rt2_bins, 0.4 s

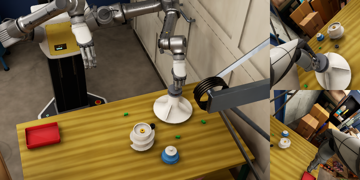R 614 12 527, 0 0 -100, 100 0 0, 104, tips 9 -10 133, 25 112 135, 7 113 135, -11 113 131. L 606 461 189, 0 0 -100, -97 25 0, 7, tips 16 -33 134, 17 -66 135, 7 -47 76, -11 -44 68. Base. Camera 1828 -244 1544, -66 26 -70, 35 94 1

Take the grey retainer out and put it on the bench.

0 128 128 128 128 128 128 0 128 128 128 128 128 128 128 128 128 128 128 128 128 128 134 128 128 128 255 128 128 128 128 128 128 128 128 126 128 127 125 128 128 128
